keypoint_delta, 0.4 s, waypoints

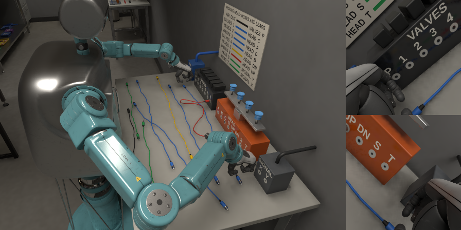R 242 680 559, 0 100 0, 96 0 29, 8, tips 17 30 106, 18 62 108, 6 44 74. L 69 680 1230, 0 100 0, -95 0 -32, 7, tips 18 -31 106, 18 -63 108, 6 -43 74. Base. Camera 716, 0 60 80, 100 0 0

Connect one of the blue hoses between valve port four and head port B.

R497540514506500502498500497t500500500i499500500m500500500 L506540488497500497504500504t500500500i500500500m500500500 B500500500
